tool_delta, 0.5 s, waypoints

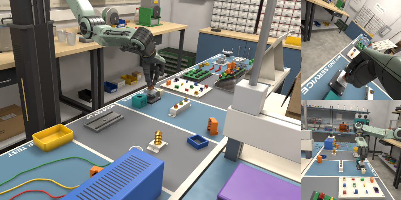R 31 440 1171, 3 100 5, 48 -6 88, 6, tips 20 41 149, 31 66 150, 8 66 151, -13 52 68. Camera 1412, 3 41 91, 100 -6 0

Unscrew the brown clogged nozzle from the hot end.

R500500500500501496505t499496500i499504500m500504500r500500500
